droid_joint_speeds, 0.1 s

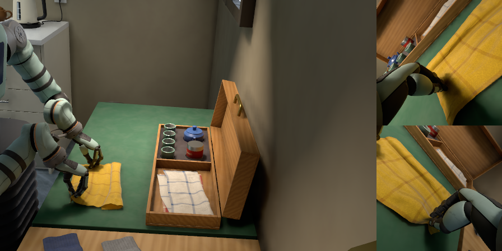R joints 18 34 -42 133 38 -111 89, 370 -127 812, 2 0 -100, 100 8 2, 0, tips 12 28 104, 18 38 104, 3 36 104. L joints 29 26 -57 125 42 -127 117, 362 68 792, -2 0 -100, -100 -10 2, 0, tips 11 -49 101, 19 -43 104, 3 -53 104. Torso joints 238. Base. Camera 630 -1145 1483, 3 92 -40, 100 0 8

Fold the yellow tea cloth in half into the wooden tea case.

[0.00, 0.00, 0.00, 0.00, 0.00, 0.00, 0.00, 1.00, 0.000, 0.000, 0.000, 0.000, 0.000, 0.000, 0.000, 0.000, 0.000, 0.00, -0.05, 0.02, 0.01, 0.03, -0.08, 0.01, 1.00, 0.000, 0.000, 0.000, 0.000, 0.000, 0.000, 0.000, 0.000, 0.000, 0.000, 0.000, 0.000, 0.00]
